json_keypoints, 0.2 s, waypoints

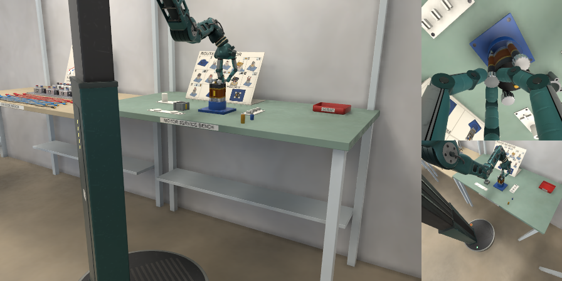R 516 291 1001, 0 0 -100, -83 55 1, 16, tips 0 -16 152, 14 8 152, -14 8 152. Base. Camera -300 -1185 1166, 43 86 -26, 89 -45 0
{"arm": {"points": [516.4, 290.5, 1120.6, 530.9, 281.1, 1000.5, 501.0, 301.0, 1000.8], "thumb": [0.0, -16.2, 151.7], "index": [14.2, 8.2, 151.9], "middle": [-14.0, 8.1, 151.9]}, "base": [0.0, 0.0, 0.000]}

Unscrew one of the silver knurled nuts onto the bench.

{"arm": {"points": [516.5, 290.4, 1120.5, 525.9, 289.9, 1000.5, 505.3, 291.0, 1000.6], "thumb": [0.0, -5.7, 147.2], "index": [-0.8, -0.8, 143.4], "middle": [1.0, -0.9, 143.4]}}
